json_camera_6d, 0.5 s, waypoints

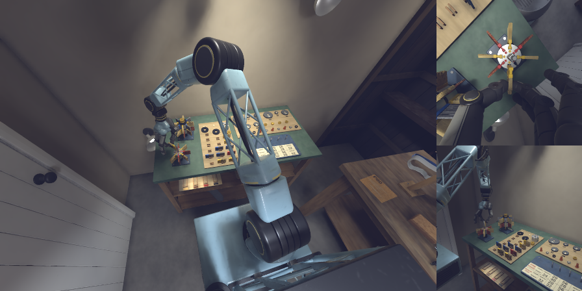R -301 -18 981, 5 73 69, -58 58 -57, 3, tips 0 -13 176, 30 79 178, 0 13 179, -30 19 178. Camera 904, 0 -62 -79
{"arm": {"position": [-0.301, -0.018, 0.981], "rotation": [0.816, 0.366, -0.447, -0.575, 0.583, -0.573], "gripper": 0.003, "thumb": [0.000, -0.013, 0.176], "index": [0.030, 0.079, 0.178], "middle": [0.000, 0.013, 0.179], "ring": [-0.030, 0.019, 0.178]}}

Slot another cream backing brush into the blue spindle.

{"arm": {"position": [-0.301, -0.016, 0.983], "rotation": [0.815, 0.366, -0.449, -0.578, 0.564, -0.590], "gripper": 0.000, "thumb": [0.000, -0.004, 0.172], "index": [0.030, 0.079, 0.178], "middle": [0.000, -0.001, 0.173], "ring": [-0.030, 0.019, 0.178]}}
